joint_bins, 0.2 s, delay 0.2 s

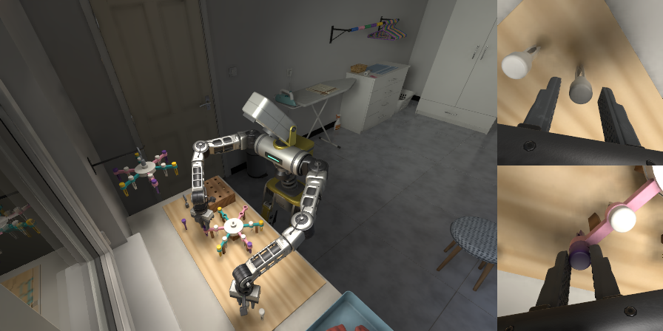R joints 93 26 -112 82 -85 70 32, 501 -128 110, 0 -1 -100, -38 92 -1, 22. L joints 80 28 -95 40 92 -77 -135, 596 307 92, 0 0 -100, 55 -84 0, 42. Torso joints 457. Base. Camera 855 687 1113, -52 -62 -59, -74 67 -6

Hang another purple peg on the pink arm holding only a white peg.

128 128 128 128 128 128 128 33 128 128 128 128 128 128 128 97 128 128 128 128
